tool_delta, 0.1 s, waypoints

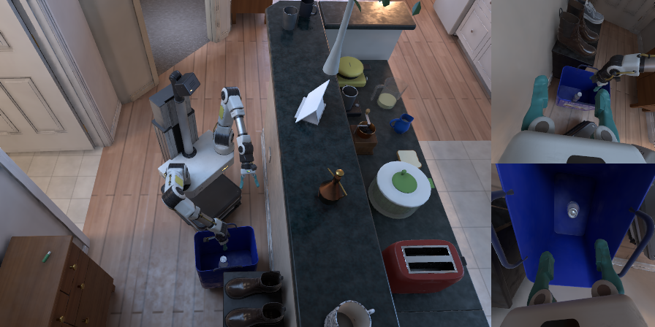R -81 1855 684, 0 100 0, -50 0 86, 62. L 64 1546 879, 11 57 -82, -99 0 -14, 72. Camera 2340, 2 83 55, 100 -3 0

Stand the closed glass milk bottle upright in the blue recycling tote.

R500500496499500499500 L500500500500500500500
